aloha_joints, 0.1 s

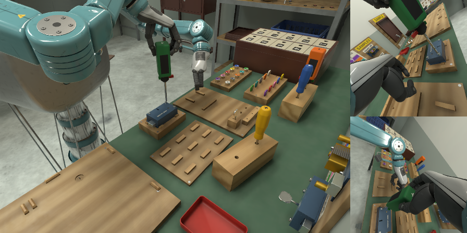R joints 79 7 -78 115 43 -95 69, 390 79 1064, 1 0 -100, 88 48 1, 36, tips 14 20 125, 20 70 125, 4 71 125. L joints 37 34 -35 87 82 -65 -54, 488 149 897, 5 -19 -98, -26 94 -20, 4, tips 17 -33 106, 18 -61 108, 7 -43 74. Torso joints 363. Base. Camera 646 -538 1317, -27 74 -61, 95 32 -3
[0.642, 0.594, -0.613, 1.514, 1.433, -1.140, -0.948, 0.04, 0.017, -0.033, 0.106, 0.018, -0.061, 0.108, 0.007, -0.043, 0.074, 1.385, 0.127, -1.354, 2.007, 0.757, -1.650, 1.207, 0.37, 0.014, 0.020, 0.125, 0.020, 0.070, 0.125, 0.004, 0.071, 0.125, 0.363, 0.000, 0.000, 0.000]

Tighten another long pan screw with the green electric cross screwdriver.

[0.641, 0.594, -0.613, 1.515, 1.433, -1.140, -0.947, 0.04, 0.017, -0.033, 0.106, 0.018, -0.061, 0.108, 0.006, -0.043, 0.074, 1.390, 0.128, -1.347, 2.009, 0.767, -1.656, 1.204, 0.22, 0.018, 0.056, 0.112, 0.020, 0.047, 0.118, 0.004, 0.057, 0.120, 0.363, 0.000, 0.000, 0.000]
